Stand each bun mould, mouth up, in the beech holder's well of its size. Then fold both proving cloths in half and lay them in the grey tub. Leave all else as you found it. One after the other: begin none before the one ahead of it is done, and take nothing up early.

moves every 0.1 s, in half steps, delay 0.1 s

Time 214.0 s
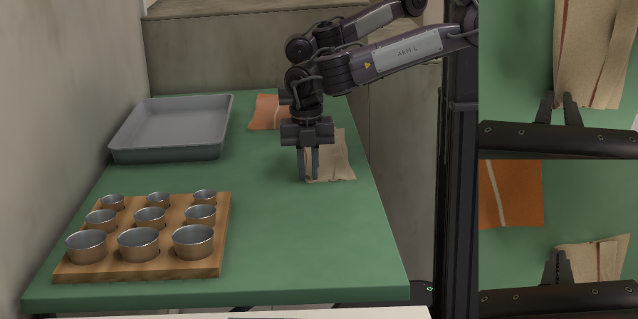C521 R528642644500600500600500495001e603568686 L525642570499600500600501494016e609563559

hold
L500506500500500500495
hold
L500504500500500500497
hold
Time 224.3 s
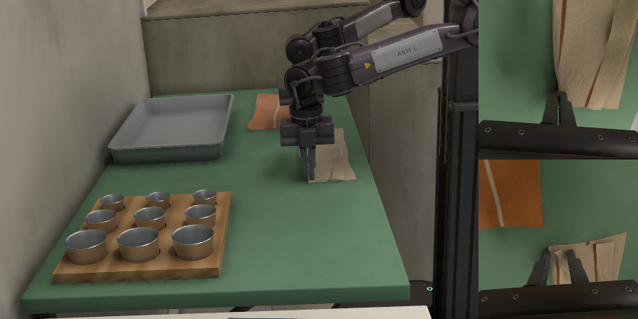C521 R528642644501600500600499495028e602569686 L525642570500600501600500494002e608563559

hold
R502504501500500500497
hold
R502506501500500500497
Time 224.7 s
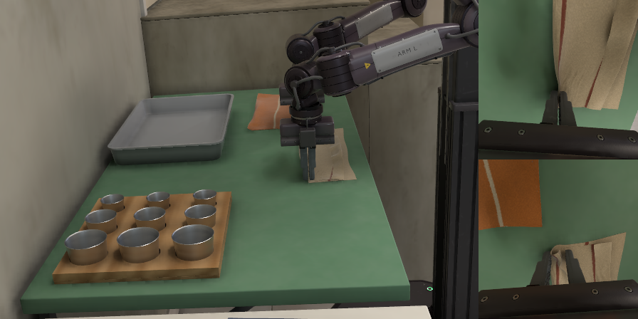C521 R528642644500600500600500495022e602569686 L525642570500600501600500494002e608563559

hold
R504506501500500500496
hold
R502506501502500501497
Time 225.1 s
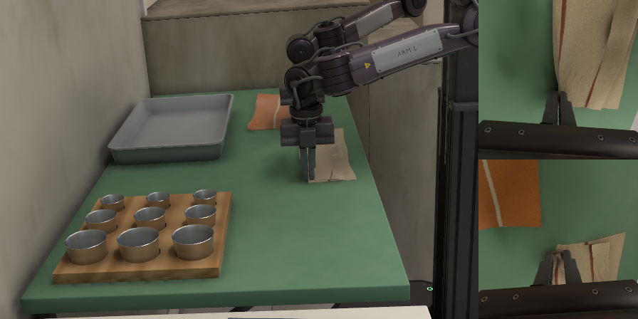C521 R529642644500600500600500495015e603568686 L525642570500600501600500494002e608563559

hold
R502506501499500502497
R503506502
hold
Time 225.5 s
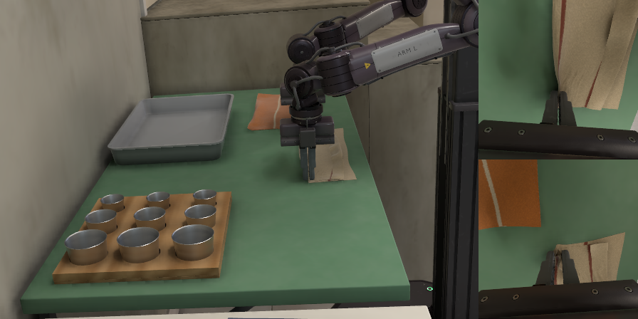C521 R529642644500600500600500495010e603568686 L525642570500600501600500494002e608563559

hold
R504506501501502498495
R506506502501500498495
R506506502500500500500
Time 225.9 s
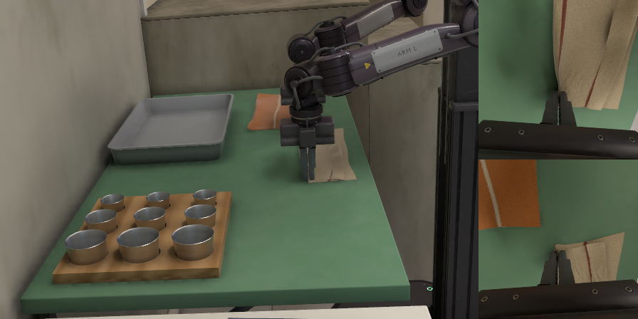C521 R529642644500600500600500494002e603568687 L525642570500600501600500494002e608563559

hold
R506508502
hold
R506506502
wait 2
